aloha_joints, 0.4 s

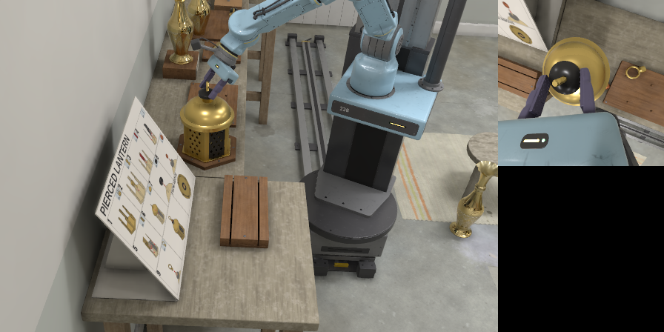R joints 4 43 -52 104 -83 -36 -65, 550 -381 210, 50 -36 -79, -58 -81 1, 48. Torso joints 495. Base. Camera 1686 245 986, -71 -30 -63, -43 90 6
[0.064, 0.751, -0.905, 1.810, -1.447, -0.630, -1.135, 0.67, 0.495, 0.000, 0.000, 0.000]

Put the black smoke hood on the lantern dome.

[0.067, 0.752, -0.900, 1.813, -1.435, -0.628, -1.146, 0.82, 0.495, 0.000, 0.000, 0.000]
